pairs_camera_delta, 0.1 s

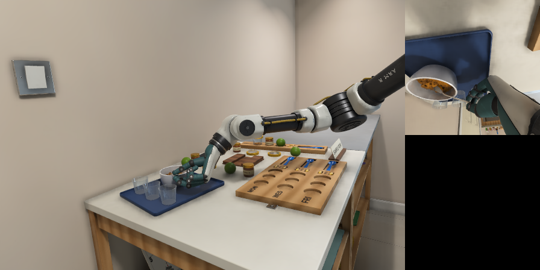R -74 118 750, -98 19 -2, 19 97 -16, 0, tips 15 40 125, 24 55 126, 7 55 126, -10 40 66, -22 39 60. Base. Camera 316, -7 -98 -18

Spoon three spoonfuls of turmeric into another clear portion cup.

position x=+0 y=-6 z=-1 rotation rx=-0.4 ry=+0.6 rz=-0.3 grip=-1 thumb thumb_x=+1 thumb_y=+6 thumb_z=-2 index index_x=-1 index_y=-2 index_z=-1 middle middle_x=-1 middle_y=-2 middle_z=-1 ring ring_x=+0 ring_y=+0 ring_z=-1 little little_x=+0 little_y=+0 little_z=-1 | base forward=+0 left=+0 turn_left=+0.0
